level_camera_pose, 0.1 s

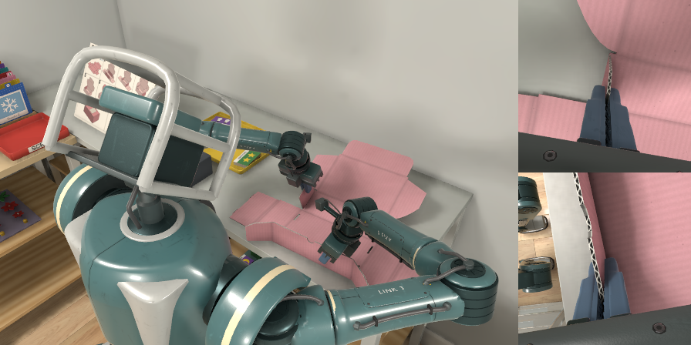R 148 843 769, -27 93 23, 58 -3 81, 3. L 119 804 1002, 24 91 33, 81 0 -59, 2. Base. Camera 882, -1 60 80, 100 2 0
R537711442473593523558497581003 L530701500524591533581500441002 B500500500

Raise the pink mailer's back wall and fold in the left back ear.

R537711442474594523559496581000 L527701497532585542580499440003
